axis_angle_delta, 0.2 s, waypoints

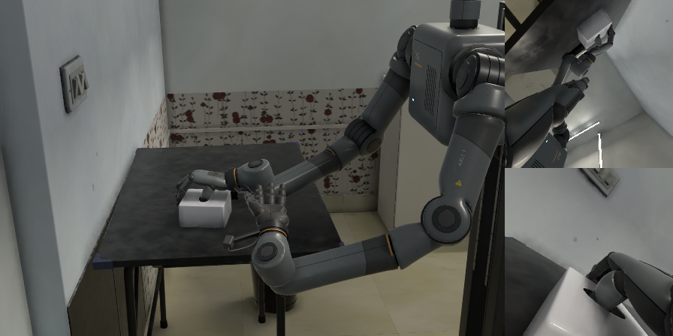R 723 -141 45, 64 -6 -77, 76 -15 64, 2, tips 17 38 121, 24 57 124, 6 57 123, -14 58 121. L 518 145 231, 0 -47 88, 10 88 47, 28, tips 58 -103 74, 33 -143 96, 6 -153 101, -22 -144 97. Camera 575 1397 691, -2 -94 -34, -100 3 -2

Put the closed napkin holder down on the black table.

right position: 0.0 -0.1 -0.1; rotation: -0.13 0.99 0.00 3.4; gripper: 0.6; thumb: 0.0 -0.3 0.0; index: 0.0 0.1 0.0; middle: 0.0 0.2 0.0; ring: 0.0 0.2 0.0
left position: 0.0 0.0 0.0; rotation: 0.45 -0.17 0.88 0.1; gripper: 2.8; thumb: 0.1 0.0 0.0; index: 0.0 0.0 -0.1; ring: 0.0 0.1 0.1
